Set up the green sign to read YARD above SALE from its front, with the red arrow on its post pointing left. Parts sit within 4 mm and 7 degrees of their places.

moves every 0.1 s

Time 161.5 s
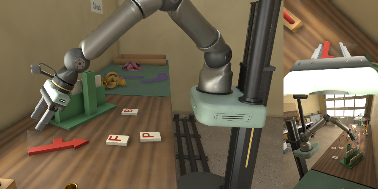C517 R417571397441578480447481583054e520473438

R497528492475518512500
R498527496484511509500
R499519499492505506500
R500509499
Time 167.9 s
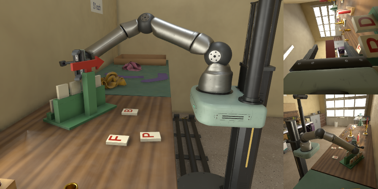C517 R434535455512500401501600500089e505492527

hold
R499500507
R498500519
R497490525
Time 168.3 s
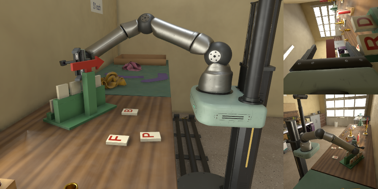C517 R433535459512500401501600500100e506493528

R498474523
R498460520
R498452521
R498447520
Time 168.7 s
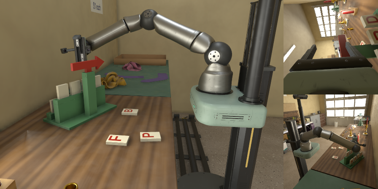C517 R432519469512500401501600501100e510487530

R498444515
R498449510
R499458507
R499473505
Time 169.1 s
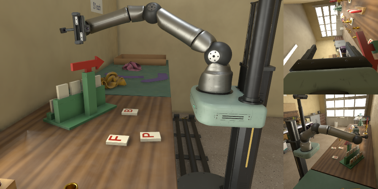C517 R431497474512501401501600501100e513480528

R500492502
R500502501
hold
hold
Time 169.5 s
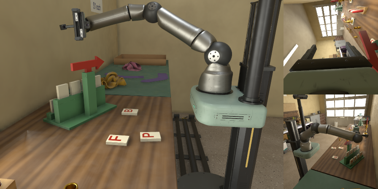C517 R431495475512500401501600500100e514479528

hold
hold
hold
hold
